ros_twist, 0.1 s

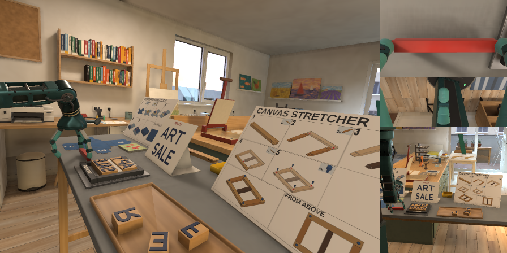R 404 245 34, 0 -1 -100, -16 -99 1, 128, tips 0 -85 150, 74 43 149, -40 23 153. Base. Camera 587 -611 271, 32 94 -14, 95 -32 7

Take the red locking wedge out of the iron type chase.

twist: {linear: {x: -0.002, y: -0.003, z: -0.032}, angular: {x: 0.00, y: 0.00, z: 0.00}}
gripper: {position: 0.113}
thumb: {thumb_x: 0.000, thumb_y: 0.000, thumb_z: 0.000}
index: {index_x: 0.000, index_y: 0.000, index_z: 0.000}
middle: {middle_x: 0.000, middle_y: 0.000, middle_z: 0.000}
cmd_vel: {linear: {x: 0.000, y: 0.000}, angular: {z: 0.00}}
